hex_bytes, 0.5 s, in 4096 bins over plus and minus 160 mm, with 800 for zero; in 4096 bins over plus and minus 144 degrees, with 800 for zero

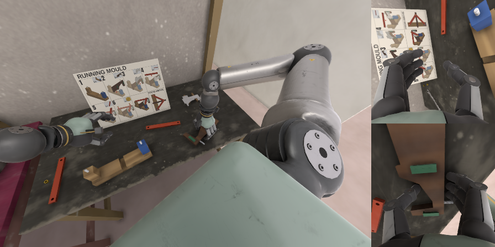R 96 567 388, 0 100 1, 73 0 -69, 54, tips 0 -37 145, 23 35 146, 0 35 146, -23 35 146. L -310 396 295, 21 67 71, 5 72 -70, 42, tips 0 31 145, 23 -29 147, 0 -29 147, -23 -29 147. Base. Camera 588, 0 79 62, 100 0 0

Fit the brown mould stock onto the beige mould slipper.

800800800800800800B9A8008A17FE800766800800766800800766800800800800800800800AA7800800800800800800800800800800800800800800800
